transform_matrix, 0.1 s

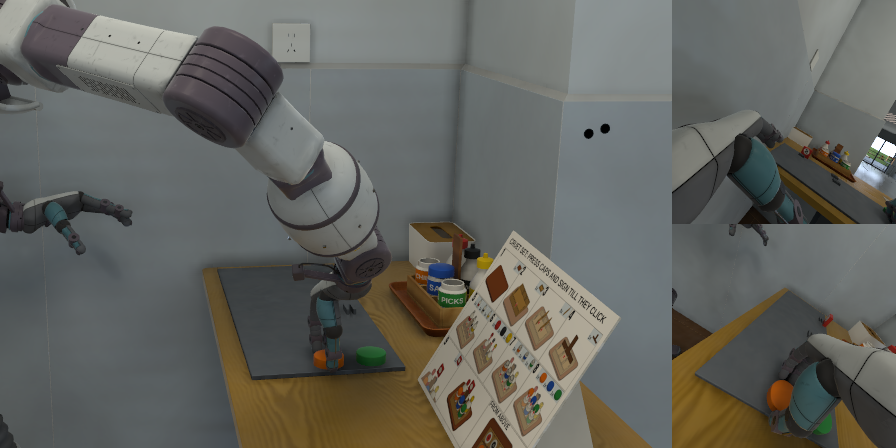R 448 -495 30, -1 1 -100, 53 85 0, 54, tips 22 20 153, 33 94 154, 9 94 155. L 372 115 135, 35 -85 -38, -92 -25 -29, 119, tips 21 14 152, 30 -130 154, 6 -130 154. Base. Camera -662 -1641 672, 68 69 -25, 72 -70 2
right matrix: -0.846 0.534 -0.006 0.448 0.534 0.846 0.007 -0.495 0.008 0.002 -1.000 0.030; gripper: 0.054; thumb: 0.022 0.020 0.153; index: 0.033 0.094 0.154; middle: 0.009 0.094 0.155
left matrix: -0.148 -0.924 0.352 0.372 -0.457 -0.252 -0.853 0.115 0.877 -0.287 -0.385 0.135; gripper: 0.119; thumb: 0.021 0.014 0.152; index: 0.030 -0.130 0.154; middle: 0.006 -0.130 0.154
base: 0.000 0.000 0.000

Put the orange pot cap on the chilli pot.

right matrix: -0.846 0.534 -0.006 0.447 0.534 0.846 0.006 -0.494 0.008 0.002 -1.000 0.030; gripper: 0.047; thumb: 0.022 0.024 0.153; index: 0.033 0.090 0.154; middle: 0.009 0.090 0.155
left matrix: -0.148 -0.924 0.352 0.372 -0.456 -0.252 -0.853 0.115 0.877 -0.287 -0.384 0.135
